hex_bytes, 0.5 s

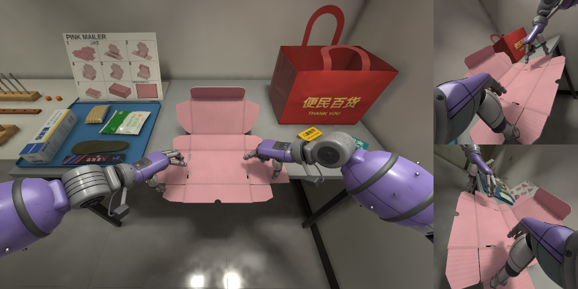R 141 461 310, -14 98 12, -80 -18 57, 65, tips 15 -8 124, 15 101 125, 6 44 74, -10 40 66. L -138 458 273, 27 94 22, -58 35 -74, 83, tips 15 0 124, 21 -97 127, 4 -99 125, -12 -100 122. Base. Head 0 49. Camera 1265, 0 75 66, 100 0 0

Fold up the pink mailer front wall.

8BFB418F096687B3E5526800800800800800800800800800800800800BA082A872AE691A5175AA8027D18007FE862800801876800801884801800800800800800
